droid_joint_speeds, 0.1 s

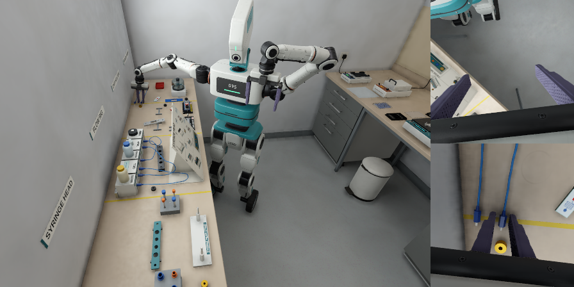R joints 86 113 -119 44 118 -62 -103, 23 -838 18, 6 -11 -99, -47 87 -12, 26. L joints -12 138 52 109 -35 98 -129, 306 213 409, 0 0 -100, 0 100 0, 128. Torso joints 403. Base. Camera 1316 442 985, -70 -33 -63, -43 90 2

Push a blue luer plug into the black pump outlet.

[0.09, -0.05, -0.10, -0.10, 0.04, -0.01, -0.06, 0.80, -0.01, 0.02, 0.01, -0.01, 0.01, 0.00, 0.00, 0.00, -0.001, 0.000, 0.000, 0.00]
